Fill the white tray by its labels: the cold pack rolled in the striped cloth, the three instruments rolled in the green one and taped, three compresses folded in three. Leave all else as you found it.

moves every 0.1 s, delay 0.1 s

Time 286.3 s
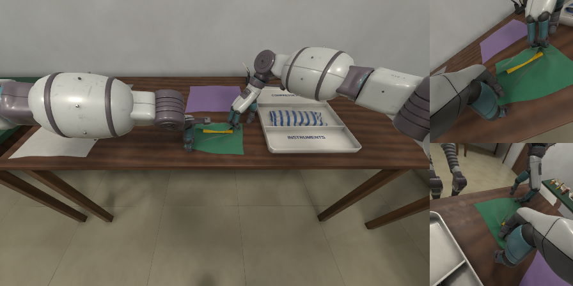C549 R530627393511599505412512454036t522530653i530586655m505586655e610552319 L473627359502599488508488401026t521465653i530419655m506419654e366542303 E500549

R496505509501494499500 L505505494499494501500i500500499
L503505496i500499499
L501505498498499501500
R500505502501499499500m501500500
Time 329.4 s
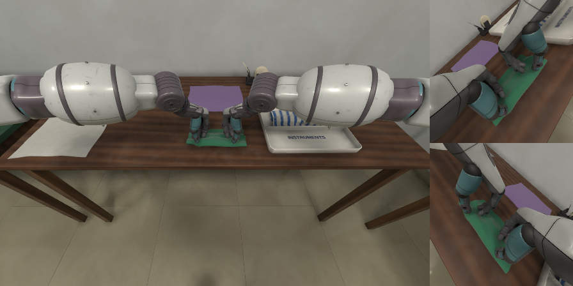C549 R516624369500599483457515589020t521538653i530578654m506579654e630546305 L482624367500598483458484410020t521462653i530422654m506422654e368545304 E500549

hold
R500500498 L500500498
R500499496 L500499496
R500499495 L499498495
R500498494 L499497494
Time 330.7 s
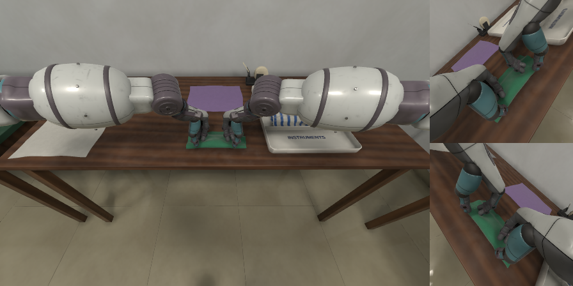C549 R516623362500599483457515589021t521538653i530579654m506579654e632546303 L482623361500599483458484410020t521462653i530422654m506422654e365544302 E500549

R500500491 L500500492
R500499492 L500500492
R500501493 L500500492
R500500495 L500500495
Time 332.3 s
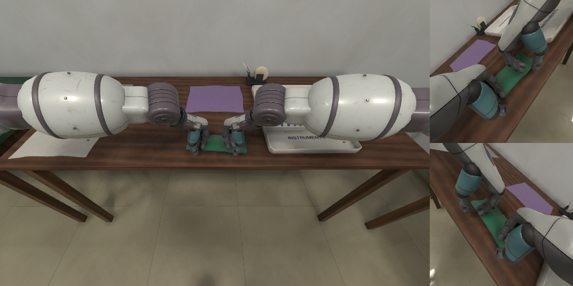C549 R516623352500599483457515589021t521538653i530579654m506579654e635546300 L482623351500598483458484410020t521462653i530422654m506422654e363545299 E500549

R500497497 L500496497
R500493500 L500493500
R500490504 L500490504e502491502
R500490509e498490503 L500490509
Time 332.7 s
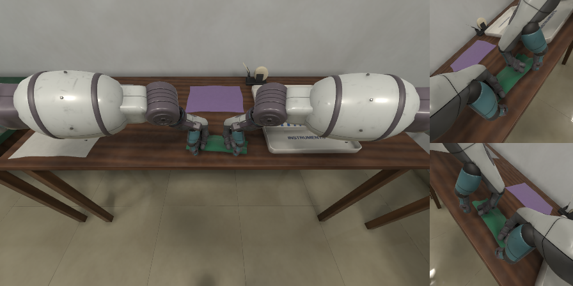C549 R516622352500599483457515589021t521538653i530579654m506579654e636546300 L482622350500598483458484410020t521462653i530422654m506422654e362545299 E500549

R500492515 L500492515
R500496519 L500496519
R500501519 L500501519
R500504518 L500504517
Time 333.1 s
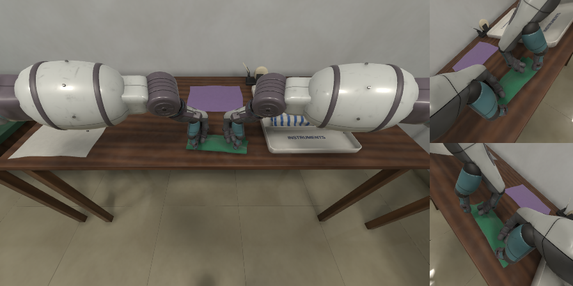C549 R516619358500599483457516589021t521538653i530579654m506579654e634543301 L482619356500598483459484410020t521462653i530422654m506422654e364542300 E500549

R500507512 L500507512
R500509507 L500509507
R500506503 L500507503
R500502501
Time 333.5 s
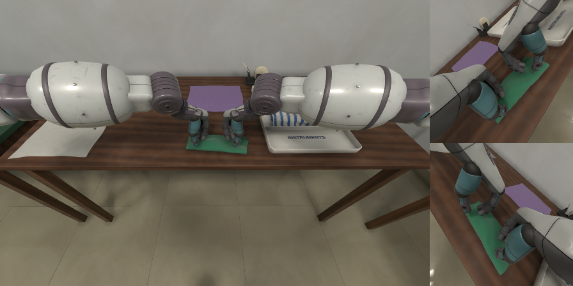C549 R516622362500598483457516589021t521538653i530579654m506579654e632545303 L482622360500598482458484410020t521462653i530422654m506422654e365544302 E500549

hold
hold
R500500500
R500500500 L500500499
R500497496 L500498497
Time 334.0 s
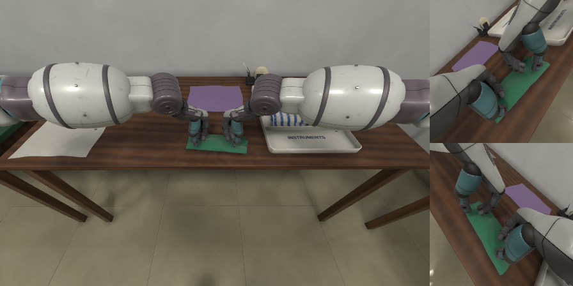C549 R516622362500599483457515589021t521538653i530579654m506579654e632545303 L482622361500598483458484410020t521462653i530422654m506422654e365544302 E500549

R500495491 L500495493
R500495483 L500495490
R500498477e506497494 L500498487e496496497
R500502479 L500502487
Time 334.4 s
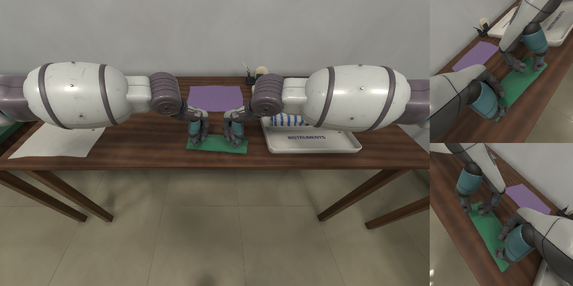C549 R516621359500599483457515589021t521538653i530579654m506579654e633545302 L482620358500599483458485410020t521462653i530422654m506422654e365544301 E500549

R500505485 L500505488
R500509491 L500508492
R500509496 L500509496
R500507499 L500507499
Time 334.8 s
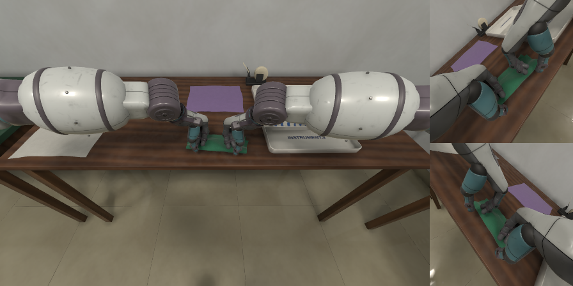C549 R516622352500599483457515589021t521538653i530579654m506579654e635545300 L482622354500599483458485410020t521462653i530422654m506422654e363544300 E500549

R500505501 L500505501
R500503503 L500502503
R500501506 L500501504
R500500508 L500500505
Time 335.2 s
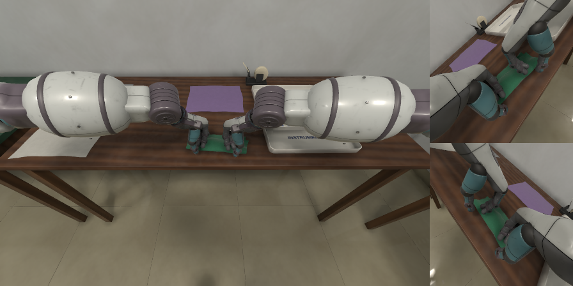C549 R516624352500599483457515589020t521538653i530579654m506579654e635547300 L482624354500598483458484410020t521462653i530422654m506422654e364545300 E500549

R500500510 L500500506
R500500510 L500500506
R500500511 L500500507
R500500511e496496504 L500499507
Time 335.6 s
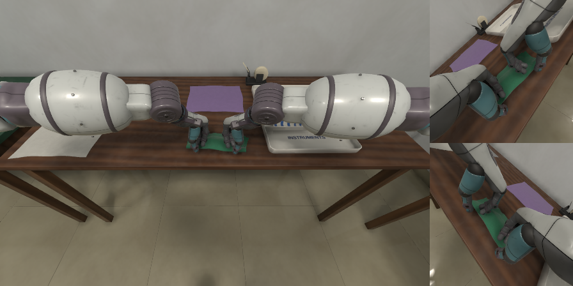C549 R516624356500599483457516589020t521538653i530579654m506578654e634547301 L482624356500598483458484410020t521462653i530422654m506422654e364545301 E500549

R500499511m500500501 L500499507
R500498511 L500498507
R500498510 L500499507
R500499510 L500499507
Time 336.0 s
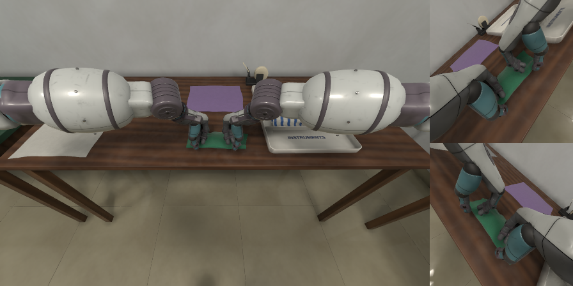C549 R516624360500599483457516589020t521538653i530579654m506578655e633546302 L482624359500598482458484410020t521462653i530422654m506422654e365545301 E500549

R500500510 L500500506e502496502
R500500509 L500500505
R500500507 L500500504
R500501504m500500499 L500501502
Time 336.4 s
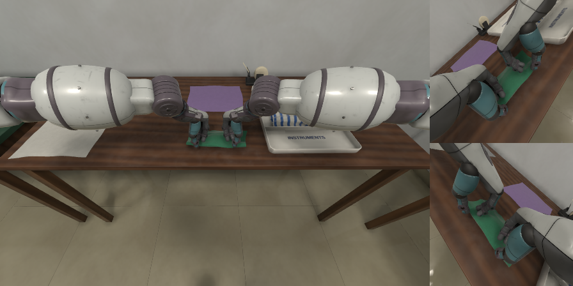C549 R516624364500598483457516589020t521538653i530579654m506578655e631546304 L482624361500598483458484410020t521462653i530422654m506422654e366544302 E500549

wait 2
R500500500
Rt500499500m500501500 L500500500t500501500i500499500m500499500
R501496501499501500500i500502500 L499496500499499500500i500498500
R503491501498502499500t500498500i501503500m500503500 L498491500498498500500t500502500i500497500m500497500
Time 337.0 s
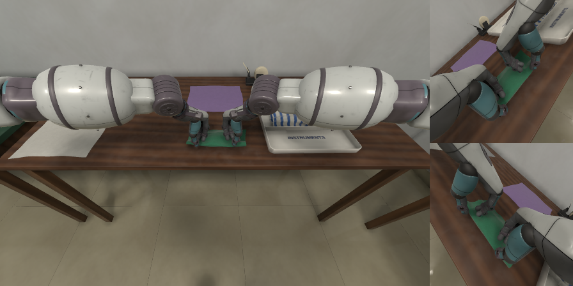C549 R516624365500599483457515589020t521538653i530578654m506578654e631546304 L482624362500598483458484410020t521462653i530422654m506422654e366544302 E500549

R505486501497503499500t500498500i500503500 L496486501497497501500t500502500
R505485500496504499500t500498500 L495486501496496501500t500502500
R506490502495505499500t500496500i500503500m500503500 L494490502495495501500t500504500i500497500m500496500
R506497504495505498500t500498500i500502500m500502500 L494496504495495502500t500502500i500498500m500498500
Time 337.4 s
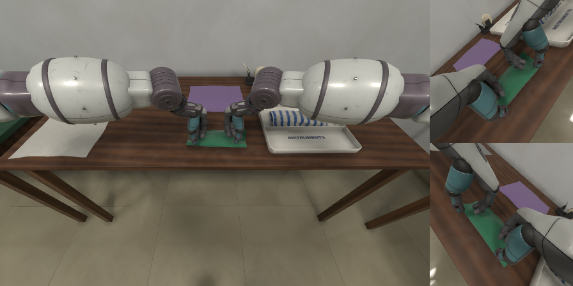C549 R517619365500598479461519590025t521535653i530581654m506581654e631544304 L481619362500598479462481409025t521465653i530419654m506419654e366542302 E500549

R506501507494505498500t500495500i500505500m500505500 L495500508495495502500t500505500i500495500m500495500
R505501510494505498500t500498500i500502500m500502500 L496501511495494502500t500502500i500498500m500499500
R505500513495506498500t500495500i500504500m500505500e491494508 L495501514494494502500t500505500i500496500m500496500
R505500514495506498500t500498500i500501500m500501500 L496501517495495502500t500501500i500499500m500499500e509495508
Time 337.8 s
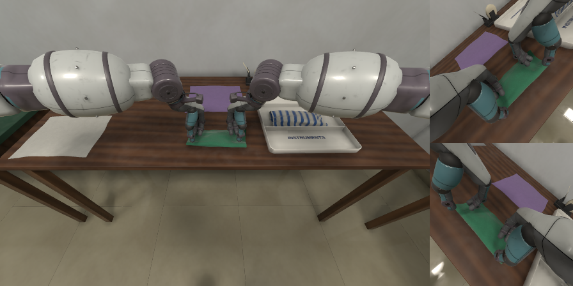C549 R520618367501596471468528591034t521531653i530585654m506585654e629543305 L479618364500596472470473408034t521469653i530415654m506415654e368541304 E500549

R504501516495505498500t500495500i500504500m500504500 L496501519495495502500t501504500i500496500m500495500
R504502516496504498500t501498500i500502500m500501500 L497500519496495502500t501501500i500498500m500498500
R503502514497504499500t501496500i500505500m500505500 L497501516497496501500t500505500i500495500m500495500
R502501510498503499500t500495500i500505500m500505500 L498501511498497501500t500505500i500495500m500495500
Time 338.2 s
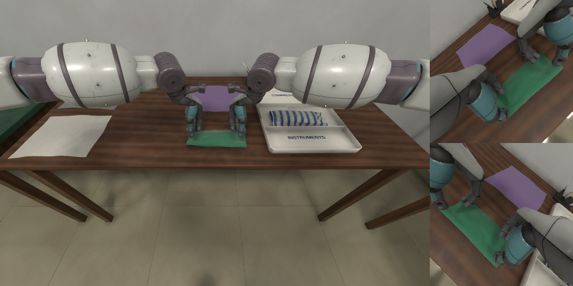C549 R522618373501593465476535591041t521527653i530588654m506588654e625541309 L477618371500594465478465409040t521472653i530412654m506411654e372540308 E500549

Rt500496500 L499500506t500505500
hold
hold
hold
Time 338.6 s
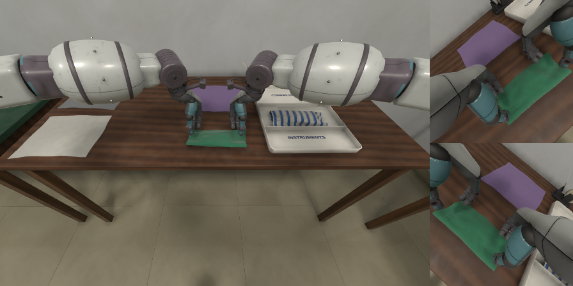C549 R522619376501593463478537590049t521523653i530593654m506593654e624541310 L476618374500593463480463409049t521477653i530407654m506407654e374540309 E500549

R499500501500500499500 L500501501
R499501501500499498500 L500502501500501501500
R498503501501499497500 L500503502
R498505500501499496500 L501504502500501502500
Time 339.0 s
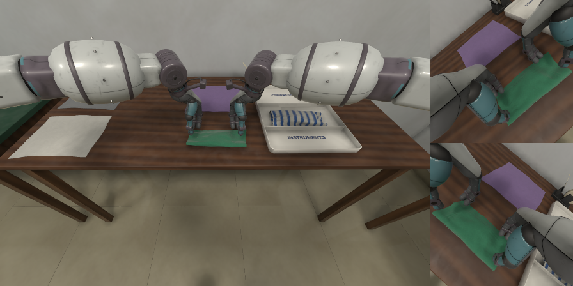C549 R522619376502593463478537590050t521523653i530593654m506593654e623541311 L476619375500593463480464409050t521477653i530407654m506406654e374540309 E500549

R498507500501498496500 L501507502501501503500
R499508500501498495500 L501509502501501503500
R499510500501498496500 L501511501
R498510500 L500510500
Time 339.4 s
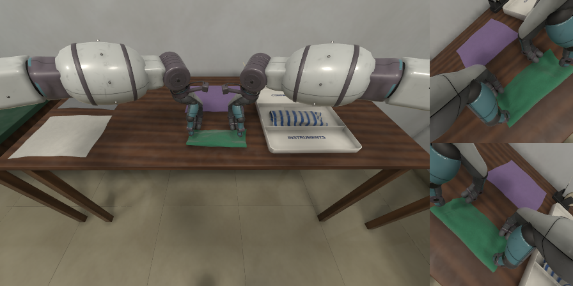C549 R522621376508593464479537591050t521523653i530593654m506593654e620541312 L476621376496593464480464409050t521477653i530407654m506406654e376541310 E500549

R499509500 L500510500e503501502
R500507500 L500507500
R501504499500500499500 L501504500
hold
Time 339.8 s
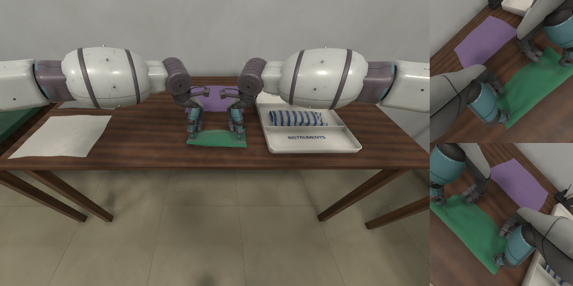C549 R521624376510593465478536591049t521523653i530592654m506593654e619542313 L477625376496593463480463409050t521477653i530407654m506406654e377541311 E500549

Ri500502501
hold
Ri500503501
R500504501i500504501e500498500 L499502501
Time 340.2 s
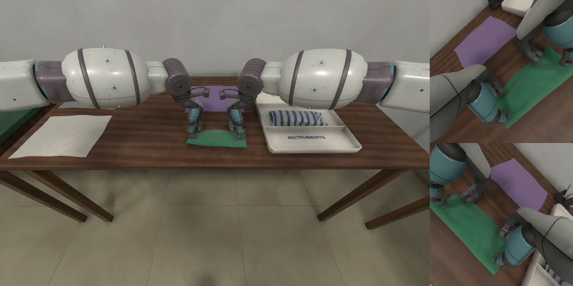C549 R521624376511593466478536591049t521523653i530591654m506593654e619542313 L477625376496593464480464409049t521477653i530408654m506407654e377542311 E500549

R500504503499500500500e497499502 L499502503i500498500
R501504505i500505501e497499502 L500502505i500498501
R501503507i500506501 L500501506m500500501
R501503508i500508501 L500501507i500497501
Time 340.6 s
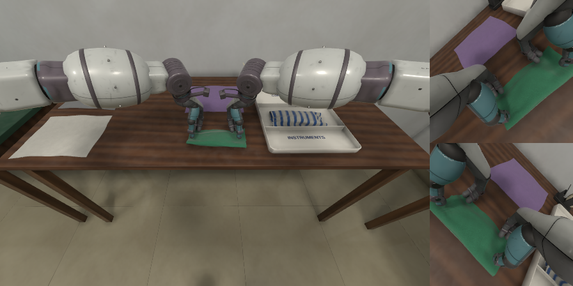C549 R521625378510593465478536591048t521523653i530589654m506593654e618542314 L477625377496593464480464409049t521477653i530408654m506407654e377542312 E500549

R500503509i500508501 L499502507
R500503509i500509501 L500502507i500497500
R500504509 L500502508500500501500i500496500
R501504509i500509500 L500502508m500499499
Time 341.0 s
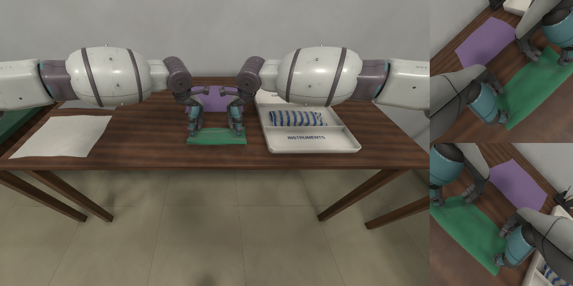C549 R521625381510593465478536591048t521523653i530590655m506593654e617542315 L476625380496593464480464409049t521477653i530408655m506407655e378542312 E500549

R501504508i500510500 L500502507
R501504507 L500502507
R501503506i500510501 L500502506
R501503504 Li501496500
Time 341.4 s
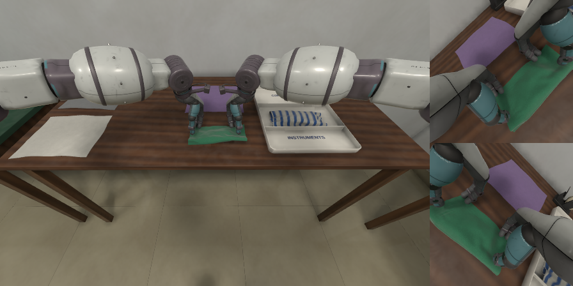C549 R521625384510593465478536591049t521523653i530592654m506593654e616542316 L476625382495593464480464409050t521477653i530408654m506407654e380542313 E500549

hold
Ri500509501 Li501495501
hold
Li500495501
Ri501509501 L500502503m500500501
L500502505
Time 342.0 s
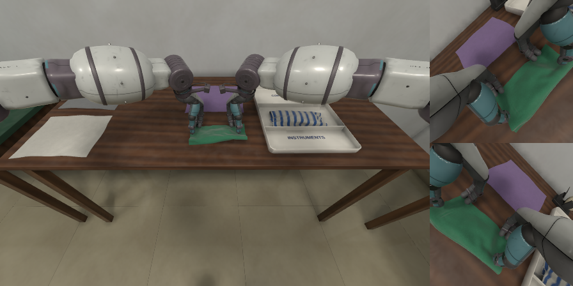C549 R521625385510593465478536591050t521523653i530594654m506593654e615542316 L476625383495593464480464409050t521477653i530407655m506407654e380542314 E500549

L500502508
Ri500508501 L500502510
L499502512
R500505501 L500503512
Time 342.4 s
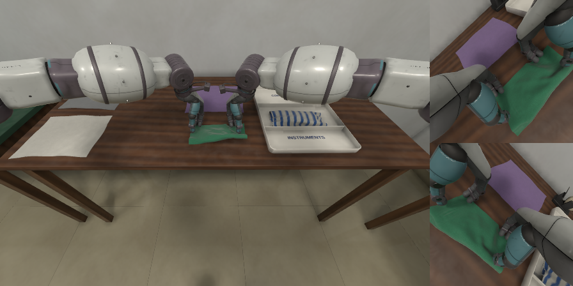C549 R521624385510593466478536591050t521523653i530594654m506593654e615542316 L476625385495593464480464409050t521477653i530407655m506407655e381543314 E500549

L500503510
L500503507
Li499495501
hold
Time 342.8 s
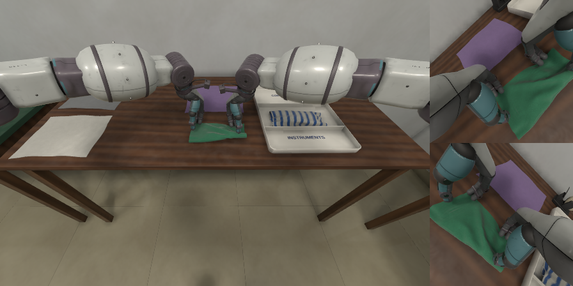C549 R521625385510593466478536591050t521523653i530593655m506593654e615542316 L476625389495593464480464409050t521477653i530407655m506407655e383543315 E500549

hold
hold
R501503500
R501501501
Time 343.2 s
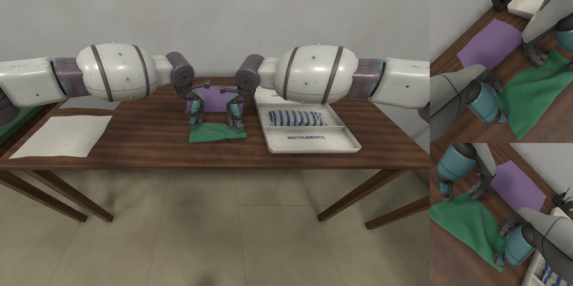C549 R521625385510593466478536591050t521523653i530593655m506593654e615543316 L476625389495593464480464409050t521477653i529407655m506407655e383543316 E500549

R500501503i500508501 L499503501i501495500
R500501504i500506501
R501502505i500504501
R502502506
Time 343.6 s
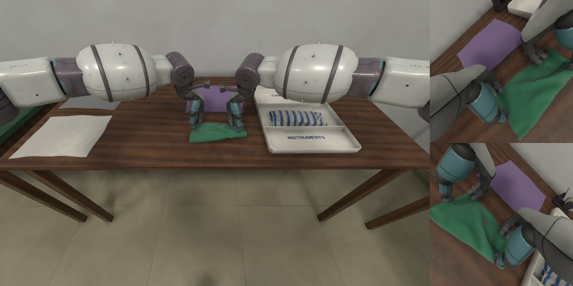C549 R521624386510593465478536591052t521523653i530597655m506593654e615542316 L476625389495593464480464409050t521477653i530407655m506407655e383543315 E500549

R502503507i500502500
R501503507i500501500
hold
Ri500501500
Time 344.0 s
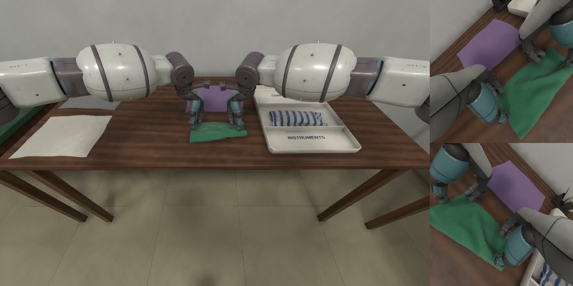C549 R522624388510593465478536591051t521523653i530596656m506593654e614543317 L476625389495593464480464409050t521477653i530407655m506407655e383543315 E500549

R501502501
Ri500501499
Ri500500499 Li500496500
R500499500
R500495500e499493501
R501491501i500499500
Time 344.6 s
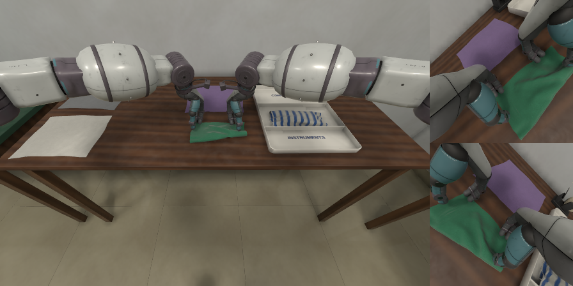C549 R522624388511593465478537590051t521523653i530595654m506593654e614543317 L476625389495593464480464409050t521477653i530407654m506407655e383543315 E500549

R502488501i500498500
R503487500 Li500495501
R504487500 Lm500499499
R503492500
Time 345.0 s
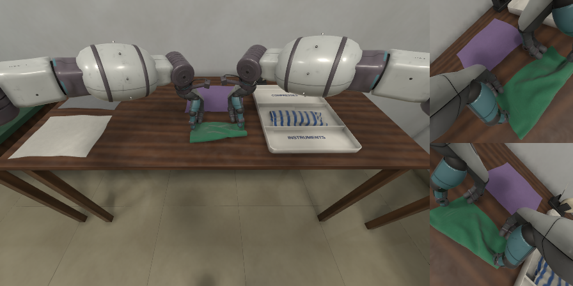C549 R523619388511593465478537590050t521523653i530593654m506593654e614540316 L476625389495593464480464409050t521477653i530407654m506407655e383543315 E500549

hold
R500501501
Li500496501m500500501
hold
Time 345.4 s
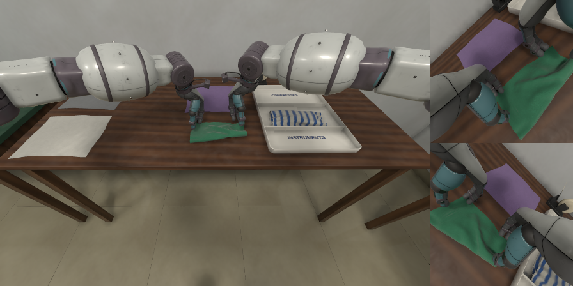C549 R523617388511593465478537590050t521523653i530593654m506593654e615539316 L476625389495593464480464409051t521477653i530407654m506406654e383543315 E500549

hold
Lm500501500
R500501501
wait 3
R498501502500498500500t500501500
R495501504500495500500t500506500i500497500m500499500
R491502507500492500500t500502500m500498500
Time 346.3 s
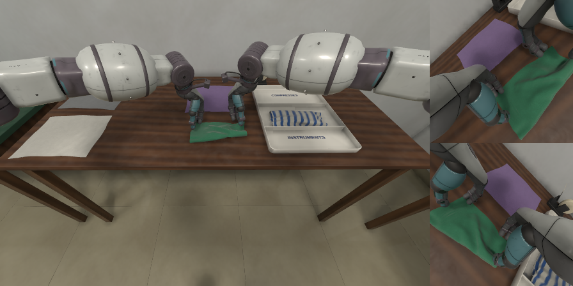C549 R523617389511593465477537590050t521523653i530593654m506593654e615539316 L476625389495593464480464409050t521477653i530407655m506407655e383543315 E500549

R489502509501489500500t500502500i500498500m500499500 Li500495500
R488503509501487500500t501509498i500494499m500496499
R489504509500487501500t500502500i500498500m500498500e488502507
R488505508500486501500t500503500i500496500m500496500
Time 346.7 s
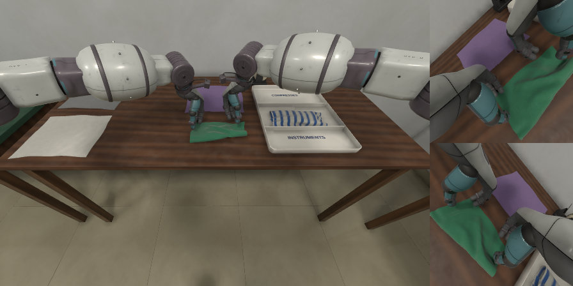C549 R519618392517593468463536585039t522530652i530588654m506590654e611540319 L476625389495593464480464409050t521477653i530407654m506407655e383543315 E500549

R489506507501486501500t499500501i500497501m500495501
R491510506501488501500t500502501m500496501
R493512505502491501500t500503500i500496500m500496500
R495514503t500504500i500496500m500496500
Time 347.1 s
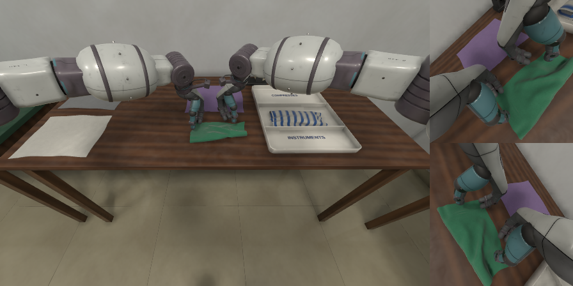C549 R515621395521594472447535577034t522531653i530585655m506586655e607542321 L476625389495593464480464409050t521477653i530407654m506407655e383543315 E500549

R498513501501498500500t500506499i500495499m500497499
R500511501t499500500i500499500m500499500
R501508501t500501500i500498500m500499500
Rt501507498i500494498m500497499
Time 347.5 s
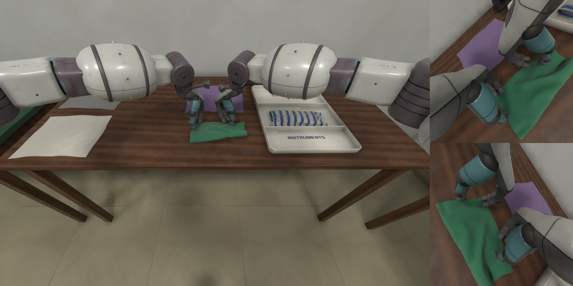C549 R514626395522594474445534576026t521535653i530580654m506582654e605545321 L476625389495593464480464409050t521477653i530407654m506407655e383543315 E500549

Rt501516496i500491497m500494498
Rt500499500i500504501m500500501
R500501500t499493502m500502501
hold
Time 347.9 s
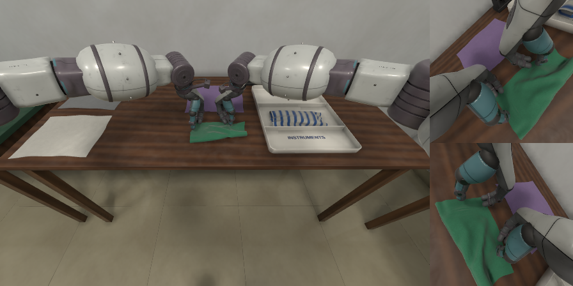C549 R514627395522594474445534576015t522542651i530575653m506579653e605546321 L476625389495593464480464409050t521477653i530407654m506407655e383543315 E500549

R500502501i500507502 Li500496501
R500502504
R501502506i500507502
R501503507i500508502
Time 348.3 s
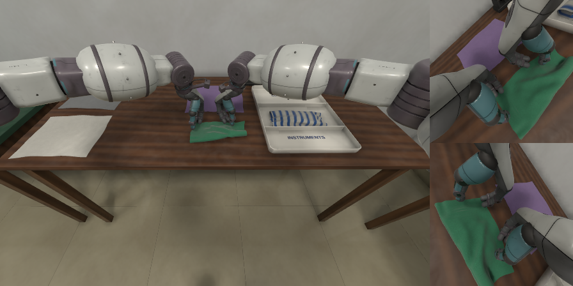C549 R514626396522594474445534576025t521535653i530578654m506581654e605546322 L476625389495593464480464409050t521477653i530407655m506407655e383543315 E500549

R502503507e495498503
R502503507i501508501
R502503507i501509501
R500504505
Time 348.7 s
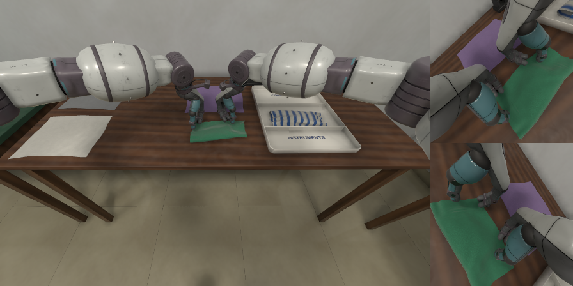C549 R515626399522594474445534576026t521534653i530580654m506581654e604545322 L476625389495593464480464409050t521477653i530406655m506407655e383543315 E500549

Ri500508502
Ri500508502
Li501497500
hold
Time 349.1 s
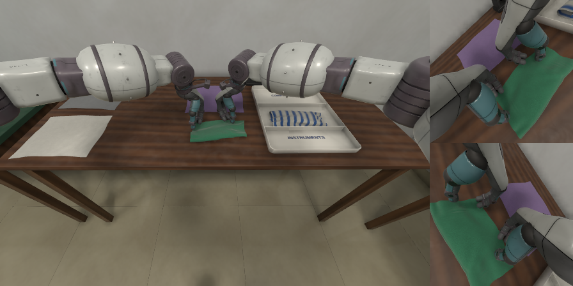C549 R514626400522594474445534576026t521534653i530580654m506581654e603546323 L476625389495593464480464409050t521477653i530407655m506407655e383543315 E500549

Ri500508502
R501501501 L500500500
R501498501i500509502 L500496500
R500494500i500508502 L500492501
R500491499t500498500i500507501m500502500 L500489501500501500500i499501500e498491499
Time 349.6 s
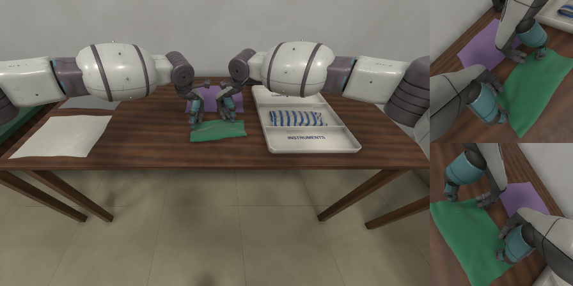C549 R515625400522594474445534576028t521534653i530584655m506581654e604545322 L476625389495593464480464409051t521477653i530404655m506407655e383543315 E500549

R500489497501500501500i500502500m500503500 L501489499501505499500i499502500
R501490495502501502500i500496499m500502500 L502491496503509499500i499503500
R501492490502502503500t500496500i500497498m500504500 L503494493504512499500i500502500
R502494486502502503500t500498500i500496499m500501500 L505495490505513499500
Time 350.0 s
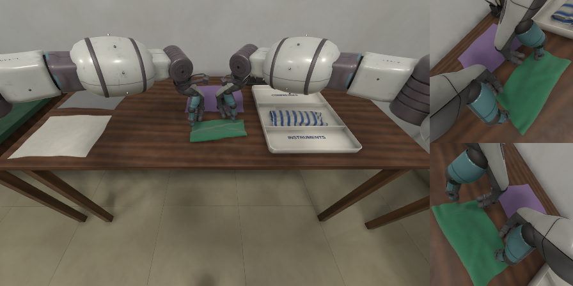C549 R515621399520595475445532577033t521533653i530589656m506584654e606544321 L477620388494594466474466410051t521477653i530406655m506407655e382540314 E500549

R503495483503502503500t500495500i500502499m500504500e518495490 L505496488505514499500
R503495481503502503500t501498500i500501500m500501500 L506497487505514499500
R502496482502502502500t501495500i500504500m500505500 L506498487504512499500
R501500483501502502500t500494500i500506500m500506500 L505500486504510499500
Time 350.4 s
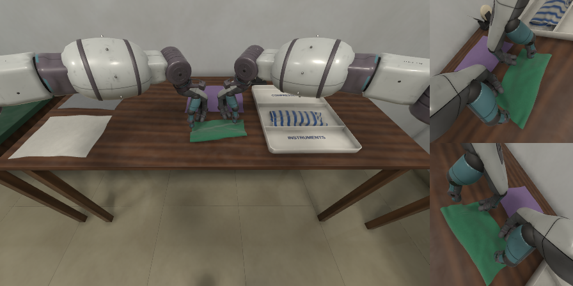C549 R515619393516596478446527579037t521529653i530587654m506587654e613542317 L478619385489596474459472413050t521477653i530407655m506407655e378540312 E500549

R500503486 L504503487502507500500
R501506487 L503507487e497500498
R500508490 L503509490
R500510494 L501509493
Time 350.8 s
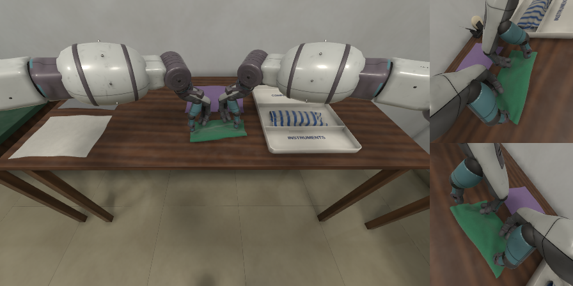C549 R516620387514597480447524581049t521524653i530593654m506593654e618543314 L480620380487597480448476418050t521477653i530407655m506407655e376541310 E500549

R500509497 L500509497
R500508499500500500500 L500508499
L500505500
hold
